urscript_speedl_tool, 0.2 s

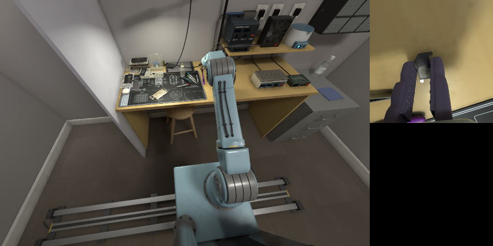R 218 590 726, 34 94 -5, -15 0 -99, 17. Base. Camera 612, 0 83 56, 100 0 0

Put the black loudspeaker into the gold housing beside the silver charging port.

speedl(in_tool([0.007, 0.007, -0.061, 0.00, 0.00, 0.00]), a=5)
rq_move(204)
set_base([0.000, 0.000, 0.00])
